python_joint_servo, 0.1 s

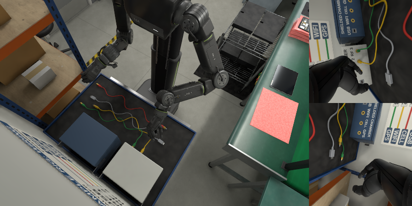R joints -1 -1 -27 124 -45 -76 -27, 472 -158 134, 35 -74 -57, 91 42 0, 13, tips 13 22 105, 13 57 106, 5 37 63, -8 34 56, -18 33 50. L joints 2 43 -20 118 -3 -62 -7, 506 331 82, 37 65 -67, -86 51 2, 17, tips 13 -19 104, 13 -60 105, 5 -37 62, -8 -34 55, -18 -32 49. Torso joints 916. Base. Camera 718 435 958, -37 -23 -90, -57 82 3
right.servo_j([-0.010, -0.015, -0.475, 2.159, -0.783, -1.334, -0.467])
right.gripper.move(0.013)
right.move_thumb(0.013, 0.022, 0.105)
right.move_index(0.013, 0.057, 0.106)
right.move_middle(0.005, 0.037, 0.063)
right.move_ring(-0.008, 0.034, 0.056)
right.move_little(-0.018, 0.033, 0.050)
left.servo_j([0.036, 0.758, -0.347, 2.052, -0.051, -1.079, -0.116])
left.gripper.move(0.017)
left.move_thumb(0.013, -0.019, 0.104)
left.move_index(0.013, -0.060, 0.105)
left.move_middle(0.005, -0.037, 0.062)
left.move_ring(-0.008, -0.034, 0.055)
left.move_little(-0.018, -0.032, 0.049)
torso.move(0.916)
base.move(0.000, 0.000, 0.000)

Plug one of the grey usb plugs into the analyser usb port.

right.move_index(0.012, 0.057, 0.105)
right.move_middle(0.006, 0.037, 0.063)
right.move_little(-0.018, 0.032, 0.050)
left.servo_j([0.040, 0.639, -0.355, 2.038, -0.255, -1.234, -0.031])
left.move_little(-0.018, -0.032, 0.050)
